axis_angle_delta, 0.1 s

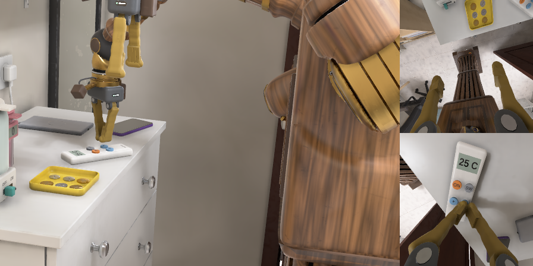R 551 -384 44, -1 0 -100, 75 -66 -1, 0. L 423 -76 268, 0 0 -100, 0 -100 0, 100. Camera 146 930 448, 13 -95 -27, -98 -16 8

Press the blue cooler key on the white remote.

right position: 0.0 0.0 -0.2; gripper: 0.0
left position: 0.0 0.0 0.0; rotation: -0.65 -0.76 -0.06 0.1
